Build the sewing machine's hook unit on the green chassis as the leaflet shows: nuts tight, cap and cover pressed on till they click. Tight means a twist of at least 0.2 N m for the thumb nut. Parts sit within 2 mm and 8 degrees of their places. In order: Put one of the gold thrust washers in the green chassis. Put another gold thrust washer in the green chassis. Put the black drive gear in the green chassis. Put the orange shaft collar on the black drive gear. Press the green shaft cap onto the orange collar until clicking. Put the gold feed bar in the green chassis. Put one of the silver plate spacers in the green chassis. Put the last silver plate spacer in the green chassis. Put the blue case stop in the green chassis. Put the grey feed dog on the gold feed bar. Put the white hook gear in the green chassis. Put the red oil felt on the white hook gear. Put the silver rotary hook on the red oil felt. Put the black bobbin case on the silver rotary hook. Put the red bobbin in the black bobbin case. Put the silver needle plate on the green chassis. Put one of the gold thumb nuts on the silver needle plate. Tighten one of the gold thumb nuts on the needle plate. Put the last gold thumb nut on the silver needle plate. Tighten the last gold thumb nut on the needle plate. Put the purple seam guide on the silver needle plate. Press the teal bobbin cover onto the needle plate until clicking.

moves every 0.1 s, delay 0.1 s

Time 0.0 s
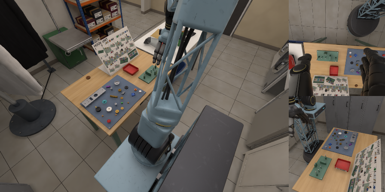C554 R533630429500600501439501420153t500408676i530590678m500590678r470590678e528508326

hold
B495500500
B481500500
B466500500
B457500500
B459500500
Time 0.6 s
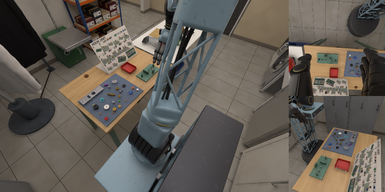C554 R533630429500600500439501420153t500408676i530590678m500590678r470590678e526508328

B469500500
hold
hold
hold
hold
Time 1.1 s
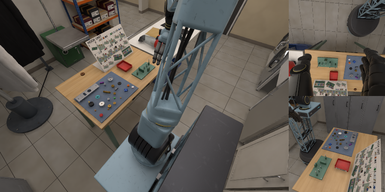C554 R533630429500600501440501420153t500408676i530590678m500590678r470590678e529508326

hold
R499500500i500502499r500502499
Ri500511495r500511495
Ri500517491r500517491
Ri500523487r500523487
